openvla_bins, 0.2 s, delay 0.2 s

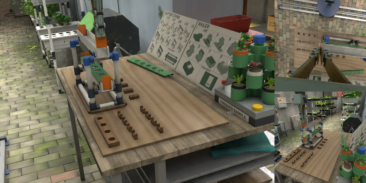R -144 -232 1244, 7 92 39, -35 -35 87, 3. Base. Camera 628, -7 -92 -39

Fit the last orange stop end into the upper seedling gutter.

128 132 130 128 128 128 0 128 128 128
